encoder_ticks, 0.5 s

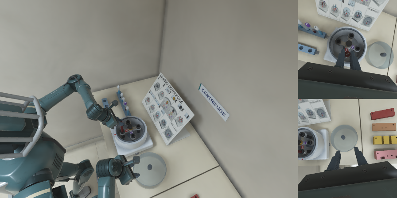R joints 103 71 -78 133 -97 91 62, 409 -263 250, 50 0 -87, -1 -100 0, 43. L joints 95 21 -80 111 -115 97 84, 474 21 228, 56 -2 -83, -4 -100 0, 16. Torso joints 344. Base. Camera 300 -518 1050, 37 55 -75, 85 -52 3
3217,2857,1159,3560,943,3078,2749,43,3134,2288,1135,3313,740,3150,3006,16,344,0,0,2048

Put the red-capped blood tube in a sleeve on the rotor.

3217,2857,1159,3560,943,3078,2749,43,3118,2290,1122,3321,720,3140,3015,0,344,0,0,2048
